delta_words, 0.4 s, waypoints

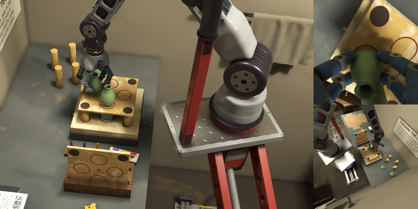R -112 1122 1205, 0 100 0, 85 0 52, 31, tips 19 -23 146, 18 24 147, -18 24 146, -18 -24 146. Base. Camera 2054, 7 70 71, 100 -9 0

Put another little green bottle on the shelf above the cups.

R left 1 open 14t500493500i500506500m500507500r500493500 B500500500
